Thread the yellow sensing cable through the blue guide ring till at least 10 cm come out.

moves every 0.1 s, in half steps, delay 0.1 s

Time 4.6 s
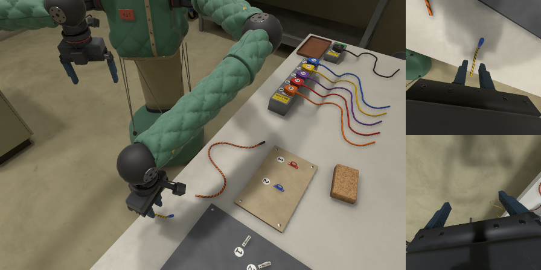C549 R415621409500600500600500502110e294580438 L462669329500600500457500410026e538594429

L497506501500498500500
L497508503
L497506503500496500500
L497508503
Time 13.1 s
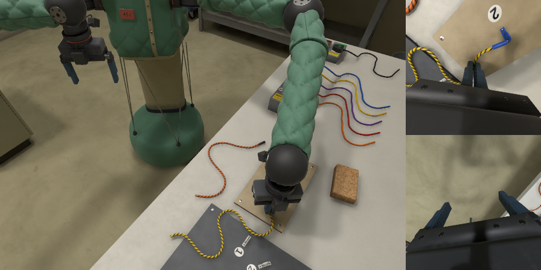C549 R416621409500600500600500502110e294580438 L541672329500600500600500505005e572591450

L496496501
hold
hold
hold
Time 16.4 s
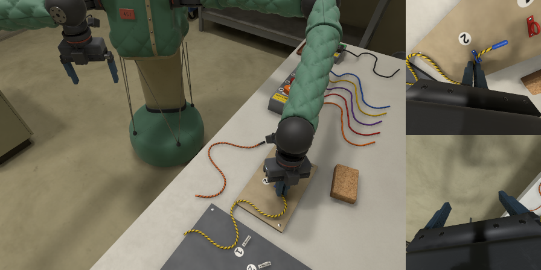C549 R416621409500600500600500502110e294580438 L551673342502599484599500513005e590589469

hold
L499494502500500500521
hold
hold
hold
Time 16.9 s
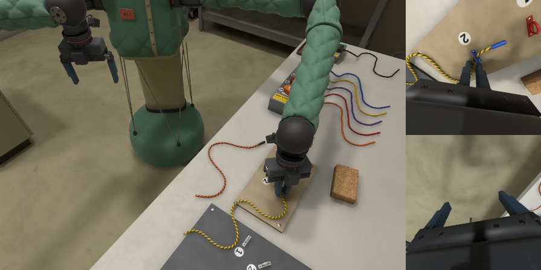C549 R416621409500600500600500502110e294580438 L551672342502599484599500513024e590589469

L497490501
L497478501
L499470504500504500500
L501468509503514499500
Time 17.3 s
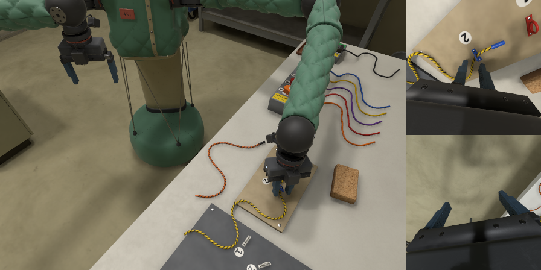C549 R416621409500600500600500502110e294580438 L551671342502599484599500513026e590588469

L504474514506524500500
L503484518506530500500e493504489
L506494523506534500500e495506490
L506498523507536498500e496510492
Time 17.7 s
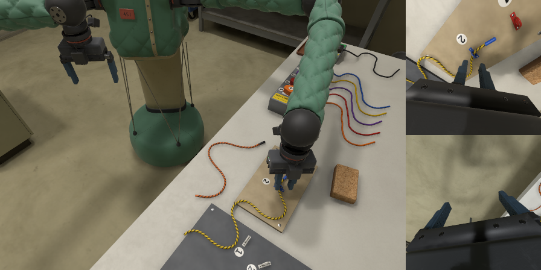C549 R416621409500600500600500502110e294580438 L552666344500599487600500498026e591587471

L506496523509536499500e494508492
L506498523509536499500
L506498523507536498500
L506498523507536498500
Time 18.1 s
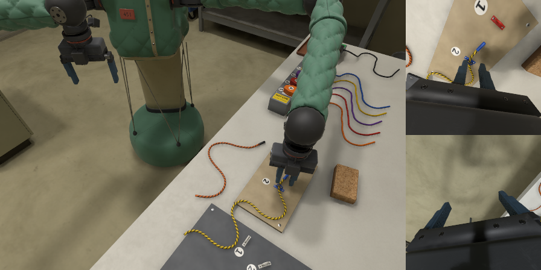C549 R416621409500600500600500502110e294580438 L554667349498600493596500471026e592588472

L506496523507534498500
L506498521506530495500
L503498516503524497500
L501496511503518497500e490502486
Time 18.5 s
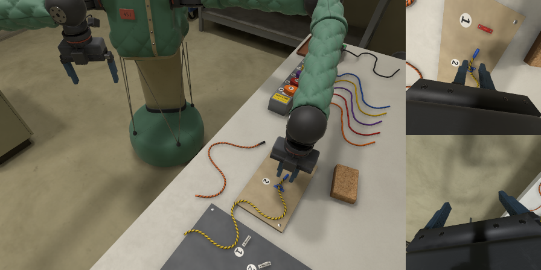C549 R416621409500600500600500502110e294580438 L556667353499600499584500446026e594589474

L500496508503510499500e488500484
hold
hold
L499496502
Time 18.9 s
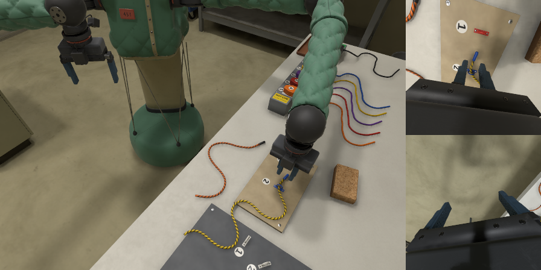C549 R416621409500600500600500502110e294580438 L556667354500600500581500441026e594588474

hold
L499496502500502500500
L501498504500506500500
L505500510500510500500
L508504513500516500500
L508510513500516500500
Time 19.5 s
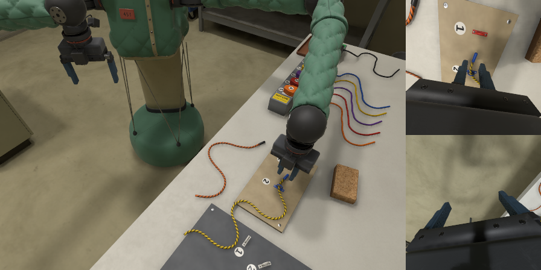C549 R416621409500600500600500502110e294580438 L557668355500600500578500438026e594589475

L505516510500512500500
L502518507
L501518504
L499512504498502499500
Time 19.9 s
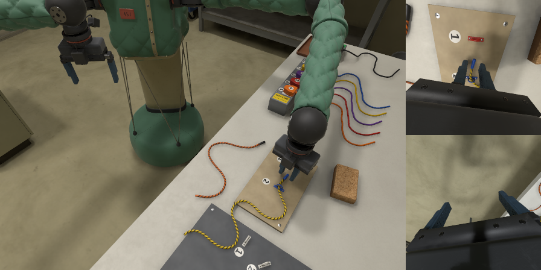C549 R416621409500600500600500502110e294580438 L558671357500600500572501431026e596591476

hold
L497496501500500500500
hold
L497496501501500498474
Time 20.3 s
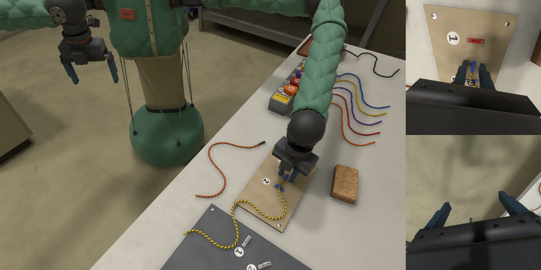C549 R416621409500600500600500502110e294580438 L558674357500600500572500430026e596592476

hold
hold
hold
hold
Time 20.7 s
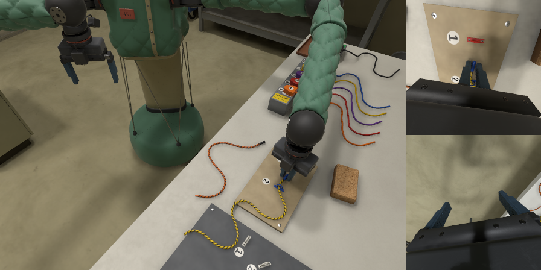C549 R416621409500600500600500502110e294580438 L558674357500600500572500430007e596591476

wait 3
L498494508500496500500
L498494514500490500500
L496494526500484500500e501500503
L496492539500478500500e508494515
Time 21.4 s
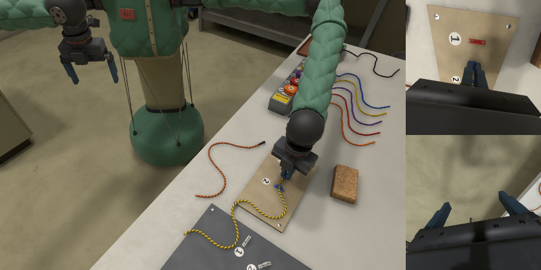C549 R416621409500600500600500502110e294580438 L558673358500600500574500433007e596591477

L497490549500472500500
L499492556500470500500
L503496564500472500500
L506498567500474500500
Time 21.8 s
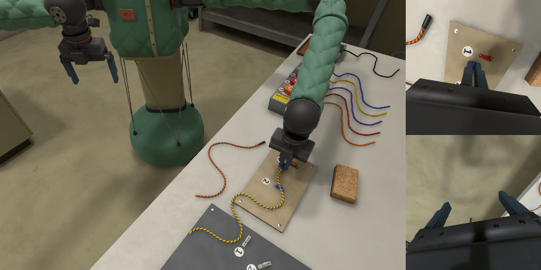C549 R416620409500600500600500502110e294580438 L558672367500600500585500448007e601590485

L507496565500478500500e522508538
L506498563502484501500e520506538
L507500559502498501500e515504532
L509502553500508500500
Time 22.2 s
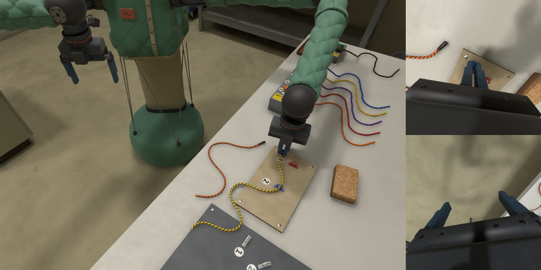C549 R416620409500600500600500502110e294580438 L560673381500600500593500463007e608592496

L507500538500512500500
L503498524502510501500
L500498513
L498496506500502500500
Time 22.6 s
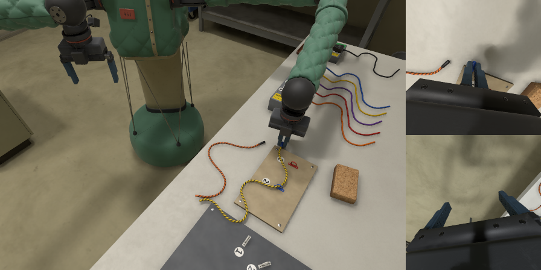C549 R416620409500600500600500502110e294580438 L561674389500600500590500457007e611593504

hold
hold
L499496502
hold
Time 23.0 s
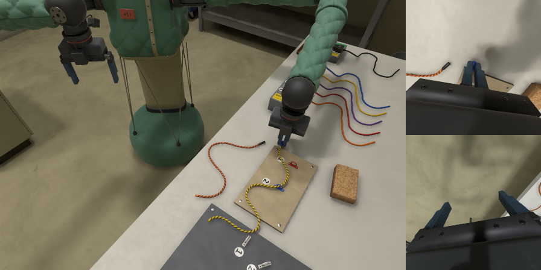C549 R416621409500600500600500502110e294580438 L562674390500600500590500456007e611593504

hold
L497496501500500500523
hold
hold
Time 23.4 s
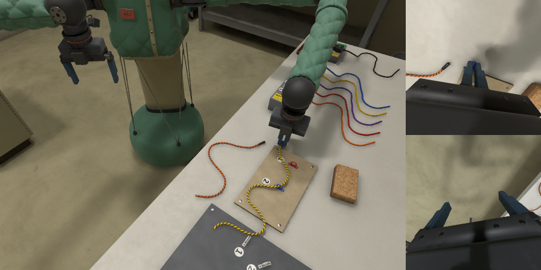C549 R416621409500600500600500502110e294580438 L562674390500600500590500456012e611594504

hold
L499492502
L499482502
L497466501
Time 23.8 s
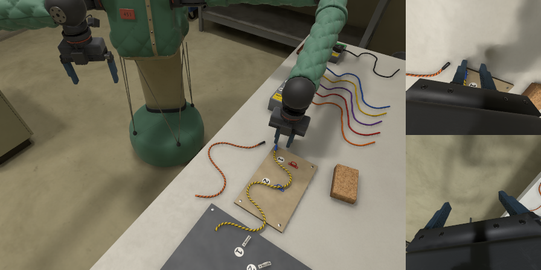C549 R416621409500600500600500502110e294580438 L562673390500600500590500456030e611593504

L497442501
L497422503
L497408503e494476492
L497402501e492470491
